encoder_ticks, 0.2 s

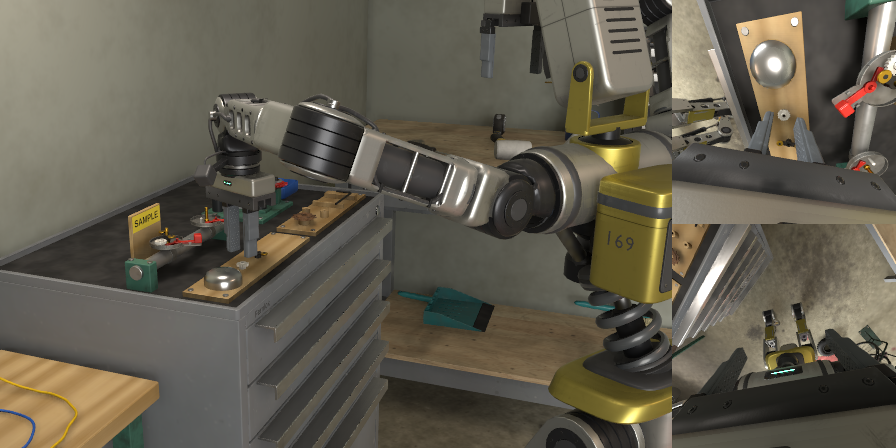R joints 157 18 -104 86 -27 104 -112, 276 -41 299, 0 0 -100, 0 -100 0, 110. L joints 1 112 0 103 112 -87 115, 353 457 45, 0 0 -100, 97 22 0, 30. Torso joints 361. Base. Camera -708 1017 453, 78 -55 -30, -57 -82 1
3837,2248,870,3022,1739,3234,779,110,2056,3318,2053,3217,3317,1063,3355,30,361,0,0,2048

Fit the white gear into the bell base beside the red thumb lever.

3837,2248,870,3022,1739,3234,779,110,2061,3310,2042,3223,3307,1070,3357,30,360,0,0,2048
